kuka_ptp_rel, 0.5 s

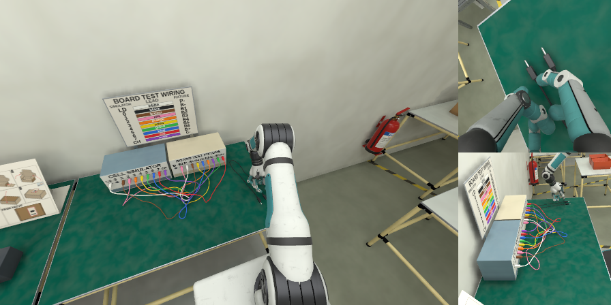R joints 18 59 79 -14 69 -18, 528 -210 898, -49 -7 -87, 86 12 -50, 39, tips 0 28 100, 17 -6 147, 16 22 109, -16 22 108, -18 -6 146. Torso joints 780. Base. Camera 22 159 1731, 69 -24 -68, -32 -95 0

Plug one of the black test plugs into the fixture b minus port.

PTP_REL {A1 0.25, A2 0.15, A3 1.04, A4 -0.24, A5 -1.21, A6 0.13}
GRIP(39.4)
